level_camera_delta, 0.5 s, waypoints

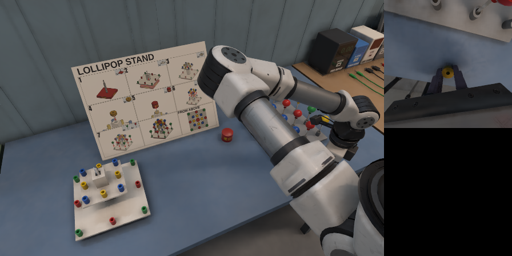R 401 622 434, 1 100 1, 66 -1 75, 25. Base. Camera 636, -1 72 70, 100 2 0

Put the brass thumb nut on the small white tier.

R315432472499437500491 B500500500
